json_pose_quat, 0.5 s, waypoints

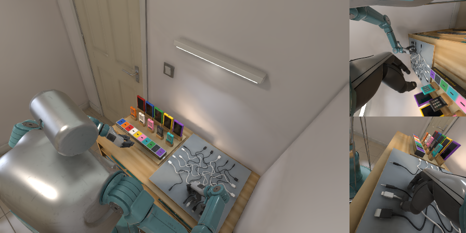R 333 -427 814, -22 14 -97, 55 84 0, 9, tips 18 30 106, 18 64 107, 6 43 74. L 359 -19 1024, 73 -30 -62, 38 92 0, 16, tips 15 -25 124, 15 -69 125, 6 -44 74. Base. Camera -102 -439 1843, 65 26 -71, 45 -89 9
{"right": {"position": [0.333, -0.427, 0.814], "rotation": [0.124, -0.285, -0.950, -0.035], "gripper": 0.009, "thumb": [0.018, 0.030, 0.106], "index": [0.018, 0.064, 0.107], "middle": [0.006, 0.043, 0.074]}, "left": {"position": [0.359, -0.019, 1.024], "rotation": [0.429, 0.175, 0.882, -0.086], "gripper": 0.016, "thumb": [0.015, -0.025, 0.124], "index": [0.015, -0.069, 0.125], "middle": [0.006, -0.044, 0.074]}, "base": [0.000, 0.000, 0.000]}

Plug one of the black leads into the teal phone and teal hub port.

{"right": {"position": [0.331, -0.426, 0.807], "rotation": [0.124, -0.289, -0.949, -0.036], "gripper": 0.007, "thumb": [0.017, 0.032, 0.106], "index": [0.018, 0.061, 0.108], "middle": [0.006, 0.043, 0.075]}, "left": {"thumb": [0.015, -0.025, 0.125], "index": [0.015, -0.068, 0.125]}}
